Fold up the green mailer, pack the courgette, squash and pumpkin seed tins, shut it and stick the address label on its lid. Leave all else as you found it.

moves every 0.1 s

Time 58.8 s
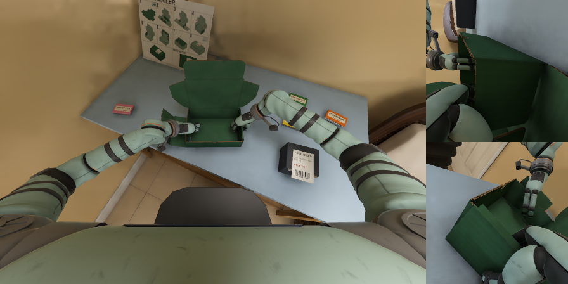C565 R529641330500600500400500498011t513529603i518553605m504554605e599592279 L473637334498576565400500497039t513488605i518437605m503437605e392598264 E500557

Rt500503499i500496499m500498499 L503472492491497499500t500497500
L503469491489495500500t500497500
Rm500499500 L503467490488495499500
Rt501503499 L502476493492497499500t500498500
L501490497496499500500
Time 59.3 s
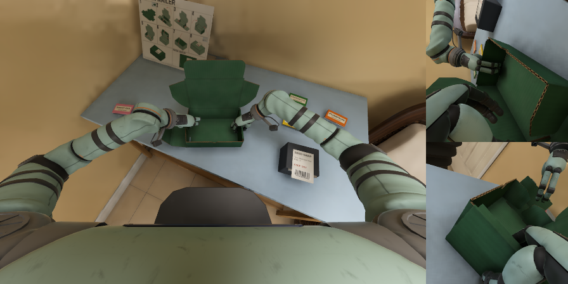C565 R529641330500600500400500498010t513530603i518552605m504553605e599592279 L474623330495586550401500490036t513485605i518437605m503437605e391591271 E500557

hold
hold
hold
L520496494497497500500t500498500i500501500m500501500e519511510
L540494490494494501500t500492500i500507500m500507500
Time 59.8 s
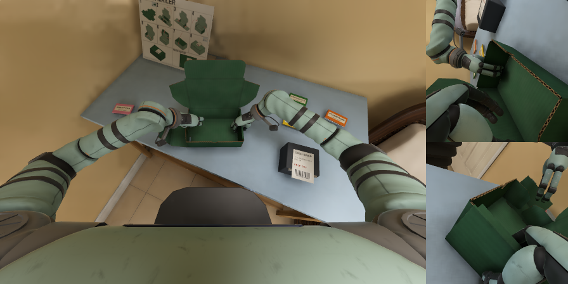C565 R529641330500600500400500498010t513530603i518551605m504552605e600592279 L481622328493588546401499487034t513484605i518437605m503438605e394592273 E500557

L548494488493494501500t500491500i500509500m500508500
L548493488493494501500t501489498i499507499m500503499
L546493488492494501500t500499500i500501500m500501500
L546493488492494501500t500498500i500502500m500502500
L546495489494494501500t501486495i500510497m501506498
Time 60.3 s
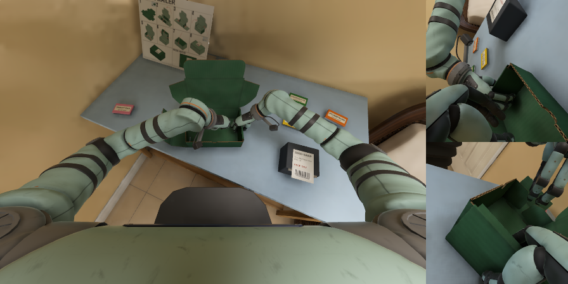C565 R528641330500600500400500498010t513530603i518551605m504552605e599592278 L506620322486594532403494476018t513475604i518445605m503445605e419597286 E500557

L545498491495495500500t499500500i500501500m500501500
L539501495t500497499i500501500m500501500
L530503499t501488496i499508498m500504499
L516502500t500502501i500499501m500499501
Lt501492497i500506498m500503499
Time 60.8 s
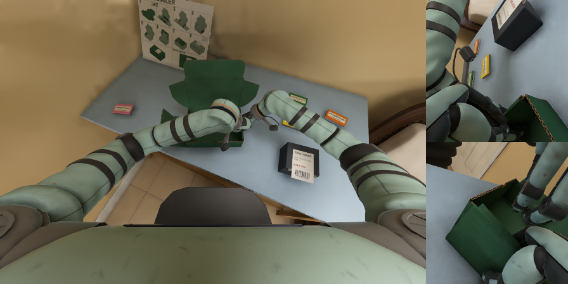C565 R528641330500600500400500498010t513530603i518551605m504552605e599592278 L522621320485595528404493473004t514466602i517451604m503448604e437597290 E500557

Lt499510503i501495502m500499501
L499498499500500500500
hold
L499499499
hold
hold
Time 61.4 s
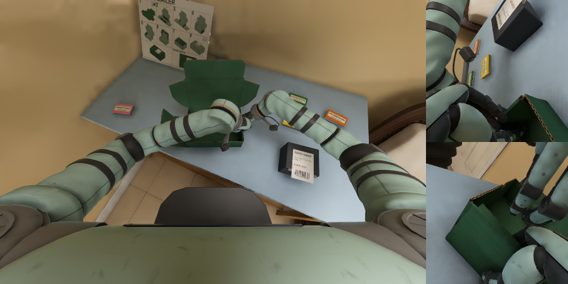C565 R528641330500600500400500498010t513530603i518551605m504552605e599592278 L522621320485595528404493473013t513474604i518448606m504448605e437597290 E500557

hold
L498499500
hold
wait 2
Lt500514500i499516493m501516491
Lt500521500i499518492m501519489
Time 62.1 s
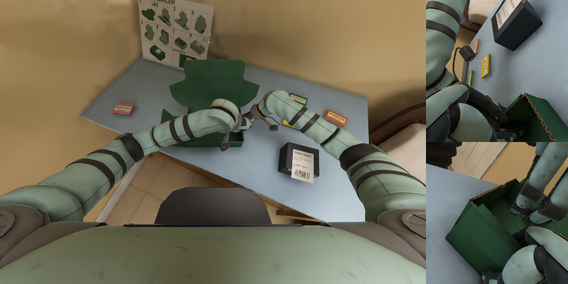C565 R528641330500600499400500498010t513530603i518551605m504552605e599592278 L522621320485595528404493473012t513476604i518452604m504451603e437597290 E500557

Li499516492m500518488
Li499509493m500512488
Li499505494m500507490
Li500504495m500504492
Li500503494m500501493
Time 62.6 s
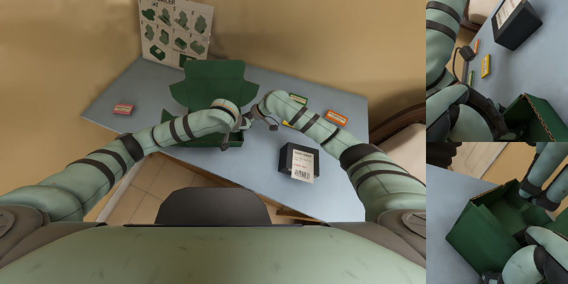C565 R528641330500600499400500498010t513530603i518551605m504552605e599592278 L522621320485595528404493473011t513494604i516470592m504472585e437597290 E500557

Li500503494m500500493
Li500502494m500500493
Li500502494m500500494
Li500501494m500500497
Li500501494
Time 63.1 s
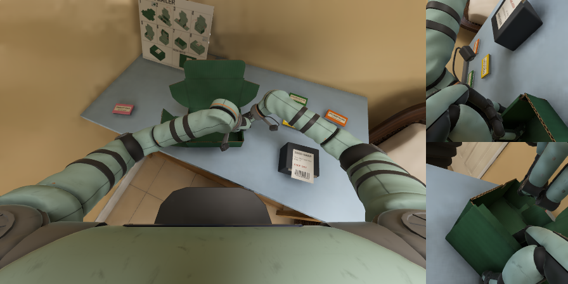C565 R528641330500600499400500498010t513530603i518551605m504552605e599592278 L522621320485595528404493473009t513495604i517474582m504472575e437597290 E500557

L500500499i500500494
L505508499500501500500i500500495
L509516499
L507517499501501498500
L503516499501501496500
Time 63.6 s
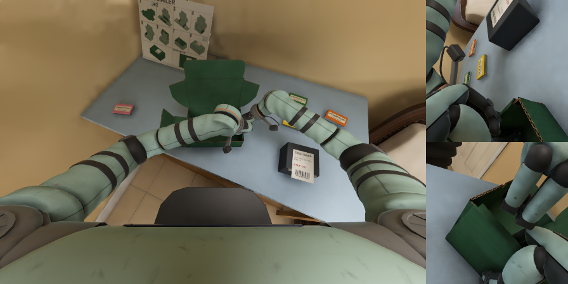C565 R528641330500600499400500498010t513530603i518551605m504552605e599592278 L525628320486595529404494474009t513495604i517474575m504472575e438599288 E500557

R499499499 L500513499
R499500499 L499509499500500500500
R499501499 L498506499i500500501
R499502499i500499500 L497507499i499499503
R499502499 L496508499i499498505
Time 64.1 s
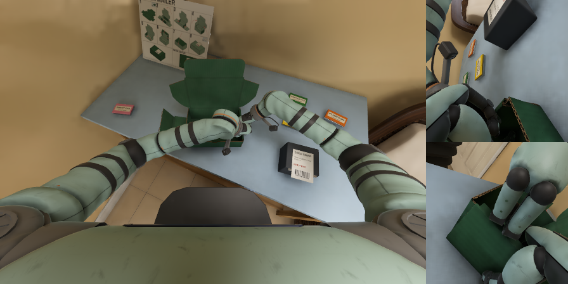C565 R528642330500600499400500498009t513530603i518550604m504552605e599592279 L525631321488595529404496474008t513495604i516476574m504472575e438601287 E500557

R499502499 L496508499500500500500i499496507
R499502500 L496508499501500500500i500494508
R499502500 L496508499i501493509
R499502500t500503500 Li502493508
R499502500 L497509499i502493507
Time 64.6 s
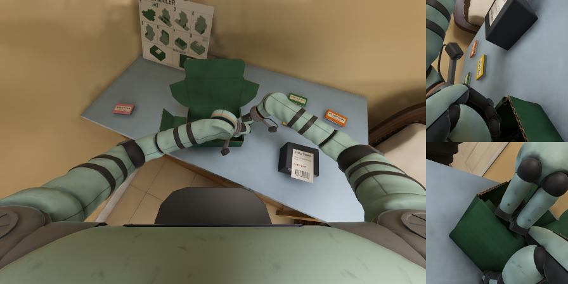C565 R529643331500600500400500498009t513530603i518550604m504552604e598593279 L525631321490595529403498474009t513495604i516474577m504472575e437601287 E500557

Li501494505
Rt500505499 Li500495503
Ri500499500 Li499497501
Li498498501
Li498499501
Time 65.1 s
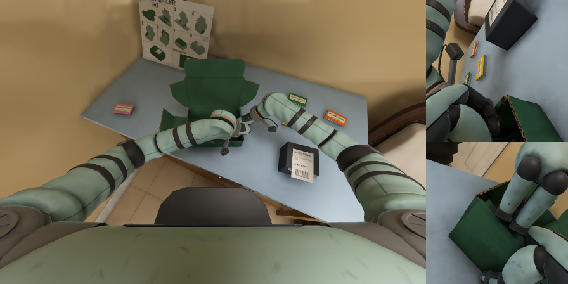C565 R529644331500600500400500498009t513529604i518550604m504552604e598593279 L525631321490595529403498474009t513495604i517473575m504472575e437601287 E500557

R500501500t500503499 Li498500502
Ri499500500 Li499501504
Li501500506
Li503498508
Li503495508
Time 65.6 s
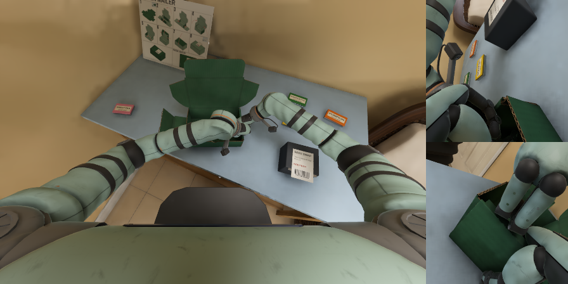C565 R528643331500600500400500498009t513530604i517550604m504552604e598593279 L525632321490595529403498474008t513495604i515477576m504472575e437601287 E500557

Rt500502499 Li503492507
Li501490504
Ri500501501 Li500490502
L498508502i498491501
L498509502i498494502
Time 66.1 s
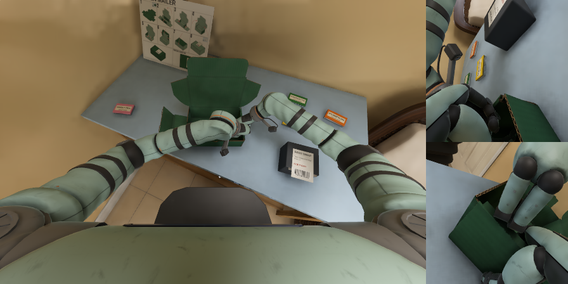C565 R529643331500600500400500498009t513528604i517549604m504552604e598593279 L525632321491595530403498474011t513495604i517470574m504472575e436601287 E500557

Li498497504
Li497501505
Li497504502
Li499505501
Li502504503
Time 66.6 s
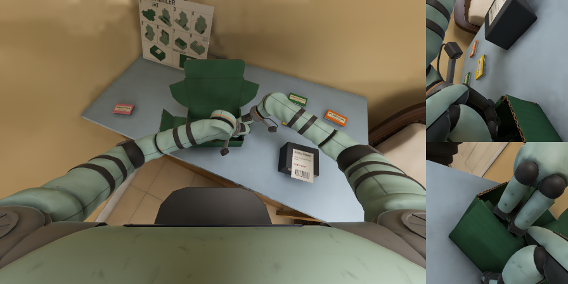C565 R528643330500600499400500498009t513529603i517549605m504552604e598593279 L525632321490595529403498474007t513495604i514477573m504473575e436601287 E500557

Li504501506
Li504496507m501499500
Rt500502500i500501500 L497507500i503491506m500498501
Rt500501500i500501500 Li501491503m500498502
Rt500499500 Li499490502
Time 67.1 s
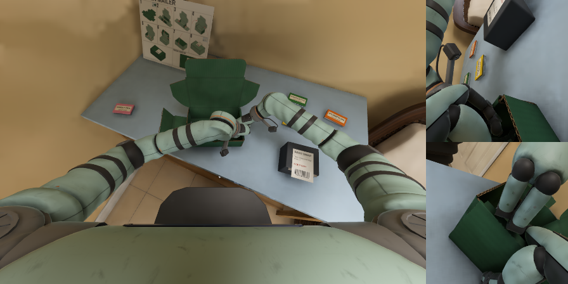C565 R529643331500600500400500498010t513529604i517549604m504552604e598593279 L524632321490595530403498474009t513495604i519475576m505471575e436602287 E500557

Ri500502500m500502500 Li498490502m500500502
Rt500498499i500503500m500503500 Lm500501500
Rt500498500i500505501m500504501 Li499495505m500501499
Rt500494500i500510501m500508501 Li498500505
Rt500488501i500519502m500516502 Li497505501
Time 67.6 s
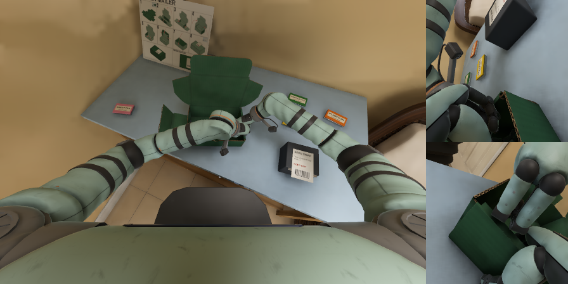C565 R529643331500600500400500498017t513524604i517552603m504555604e598593279 L524632321491595529403499474011t513495604i515471576m505472575e436601287 E500557

Rt500486501i500525501m500521501 Li497509497
Rt500489501i500525501m500521501 Li500509497
Ri500520499m500516500 Li504505501
Rt500497500 Li504499504
Ri501504499 Li503495503m499499502
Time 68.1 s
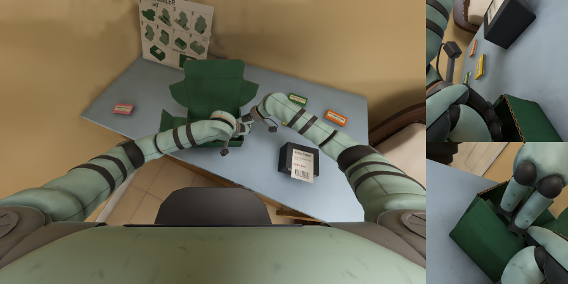C565 R529643331500600500400500498054t513511605i517580604m504575604e598593278 L524632321490595530403498474006t513495604i517479575m505472573e436601286 E500557

Ri500492501m500504501 Li500494501m499499503
Ri500489501m499503501 Li499491502m498499504
R498499500500500498500m499501502 Li498490502m498499504
R497498500500501497500i500493501m500500502 L499505499500500500500i499490503
R496497500500501496500m500499502 L498495499501500494500i500491507m501500500
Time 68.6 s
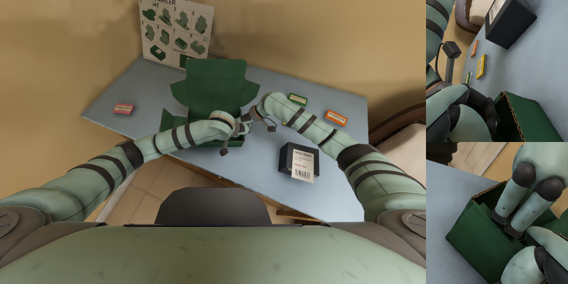C565 R528643330502600500400502499048t513510605i518569605m504574605e598592279 L524632321493595530403501474011t513495604i515471573m503471578e436602286 E500557

R496498500500501496500i500498500m500500501 L495483499503500489500i501493511m502501498
R497502499m500499501 L487474499504500491500i501500506m501501497
R498507498i500501500m499499500 L476473498502500496500i500506500
R499507498m499499500 L464476499499498498500i500507495
R500506499499500498500 L455480501498496498500i500505495e463494493
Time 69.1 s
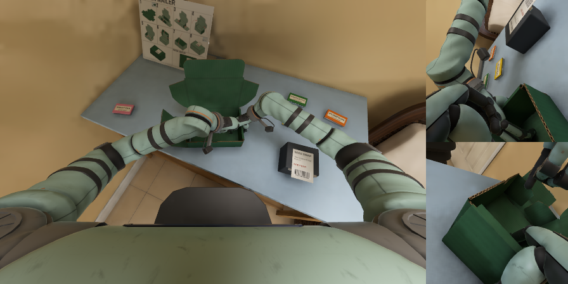C565 R526643331504600500400504500046t513510605i517567605m503570605e597592280 L512619321503595532405513472010t513495604i516472578m504472575e422601284 E500557

Rm500500501 L450484503497494497500i500503497e458495487
Ri501503500 L448487504496492495500
L448489504495491494500
L448491504495491494500
Rt500499500i501504501m500500502 L449493504494491492500
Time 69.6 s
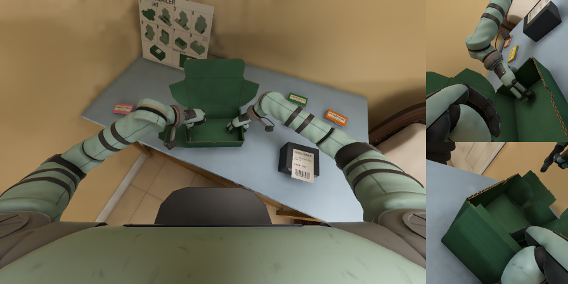C565 R526643331504600500400504500045t513510605i518566605m503570605e597592280 L484613323510596526412520457009t513495604i516474576m504472575e398596274 E500557

Ri501505501 L451495503494491490500
L452496504493491488500e464485464
Ri501506501 L453497504492492486500e468483464
L454497504492492485500e472481466
Ri500506500 L455498504492492485500e477481468
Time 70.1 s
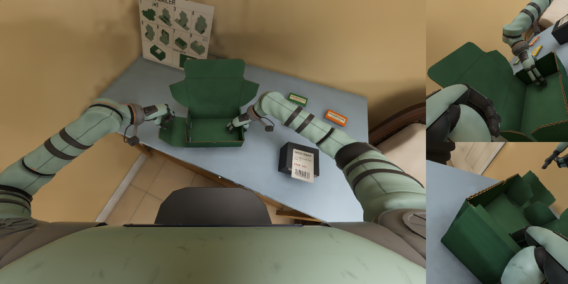C565 R526643331504600500400504500046t512509605i518567606m504569605e597592280 L458611324531594515427534440009t513495604i516474576m504472575e378586255 E500557

Ri500507500 L455500504492492485500e482484470
Rt501501500 L454503504492492486500e488490472
Ri500507500 L456508503492492486500e496501473
L460513503492492485500
L471523501492490486500
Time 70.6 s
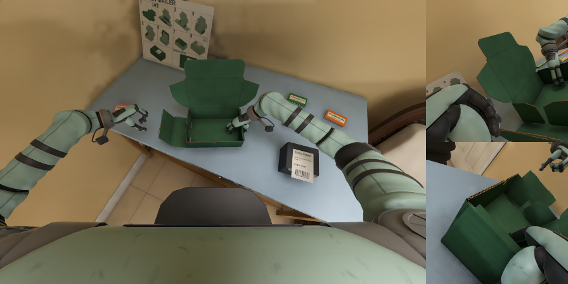C565 R526643331504600500400504500047t513510604i518569606m503569605e597592281 L436616326554584508448541425009t513495604i516474576m504472575e373584239 E500557

L483531498492488489500
L493534497493487490500
Rt500501500 L499535497493487490500
L508533497494489492500
Rt499500500m500501502 L516530498495491493500
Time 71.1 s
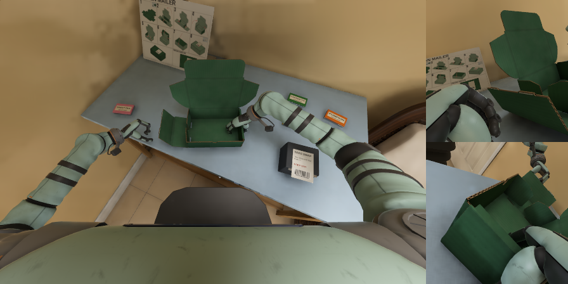C565 R526643331504600500400504500047t513510604i518569606m503569605e597592281 L435634325567573512474538411009t513495604i516474576m504472575e382597231 E500557

Rt499500500 L521524499497494495500
Rm500502501 L521518499498496497500
Ri500503499 L513508499
hold
hold
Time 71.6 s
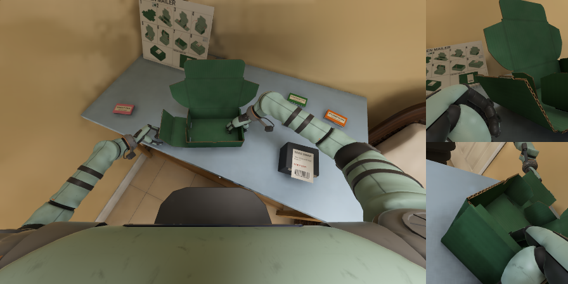C565 R526643331504600500400504500048t512510604i518572605m503569605e597593281 L442641324570571513481536409009t513495604i516474576m504472575e388603230 E500557

R502506499i500501500 L500499500
Lt500495500i501489516m500490515
Ri500499501 Li502463528m499461530
Rm500502502 Lt500496500i501464524m499463526
Ri500498501 Li501472511m499477511
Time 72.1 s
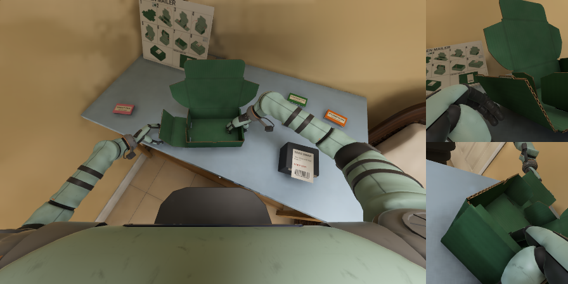C565 R526643331504600500400504500048t512510604i518572605m503569605e597592281 L442641324570571513480536409038t513490604i517441603m504439604e388603230 E500557

Ri500498500 L501499500499500500500i501486503m500488503
Ri500497500 L504500498496497500500
L507500496494493499500
Ri500496500 L508500496493492499500
Rt501500500 L508499496494493499500e485484508
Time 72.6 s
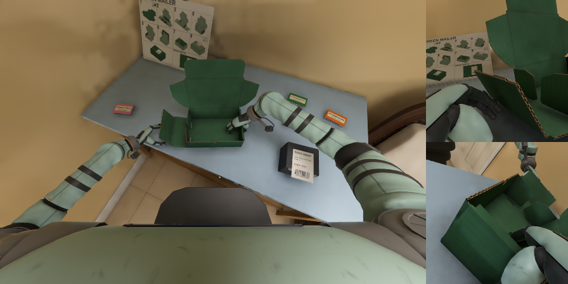C565 R526643331503600500400503500048t512510604i518571605m503569605e597593281 L445642323569571513490528404046t513490604i518432605m504431605e384599231 E500557

Ri500495500m500503502 L506497499502501500500e494494505
L503496501509510502500
Ri500494500 L502493503512513503500
Rt500501500m500504502 L503490503513514503500
L505489503513514503500
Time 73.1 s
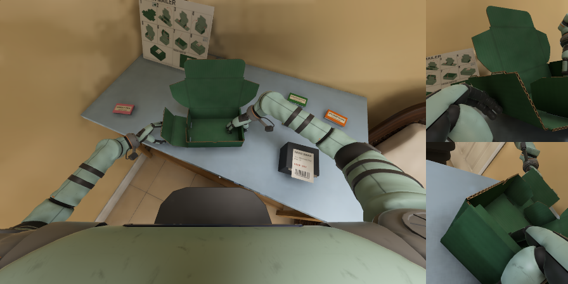C565 R526643331503600500400503500047t513510604i518569605m504569605e597592281 L446639324569571513473541413046t513490604i518432605m504431606e387602232 E500557

L507487503512514503500
Ri499496500 L509487503511514504500i500499500
Rm499505502 L510488504511515504500
Rt499501500 L511489504511515504500i500499500
L512489504510515504500
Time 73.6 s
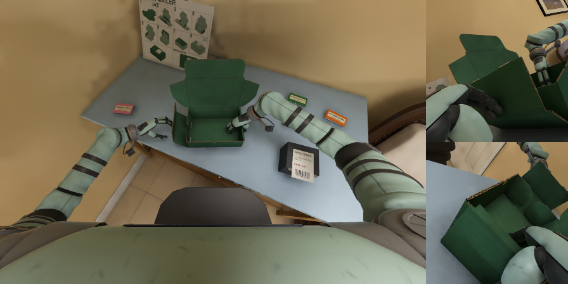C565 R526643331503600500400503500046t513510604i517568605m503569605e597592281 L451632326567574510446557437046t513490604i517432605m504431606e390604239 E500557

Ri500496500m500505502 L513490505510515504500
L515491505510515504500
L517492505510515504500
Rm500506502 L518492505511515504500
L519494505511515504500i501498500
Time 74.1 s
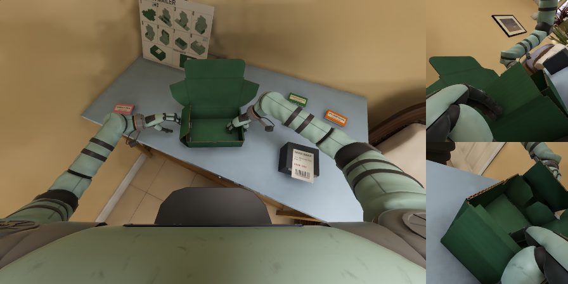C565 R526643331503600500400503500046t512510604i518568605m503569605e597592280 L459628329563577506428562468046t513490604i517432605m504431606e393604251 E500557

L521495505510515504500
Rt501500500i500497500 L524496503508514505500
Rm500506502 L526497501507512507500
L524499499505509510500i500501500
L520501498503506513500
